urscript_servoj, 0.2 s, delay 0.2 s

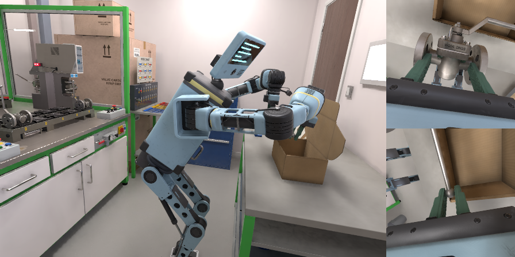R joints 126 30 -78 89 109 -102 -26, 511 -117 196, -18 17 -97, 98 -1 -18, 17. L joints 140 25 -82 105 113 -101 83, 426 74 246, -1 1 -100, 0 -100 -1, 73. Torso joints 365. Base. Camera 197 -1197 485, -14 95 -26, 98 16 6
servoj([2.1977, 0.5260, -1.3532, 1.5470, 1.9047, -1.7718, -0.4459]) # right
rq_move(215) # right
servoj([2.4492, 0.4420, -1.4391, 1.8394, 1.9679, -1.7576, 1.4520]) # left
rq_move(85) # left
set_torso([0.365])
set_base([0.000, 0.000, 0.0000])

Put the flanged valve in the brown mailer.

servoj([2.1980, 0.5283, -1.3518, 1.5525, 1.9063, -1.7723, -0.4421]) # right
rq_move(238) # right
servoj([2.4485, 0.4419, -1.4353, 1.8427, 1.9690, -1.7596, 1.4565]) # left
rq_move(1) # left
